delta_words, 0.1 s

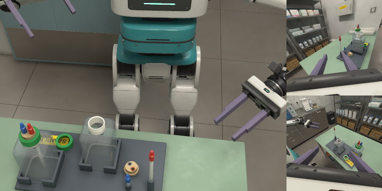R -265 681 877, 54 62 -57, -82 21 -54, 128. L 239 858 626, -77 32 -54, -57 0 82, 60. Camera 1088, 0 75 66, 100 0 0

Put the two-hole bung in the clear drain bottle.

R right 0 L left 42 down 27 tipaway 1 cw 3 tipright 2
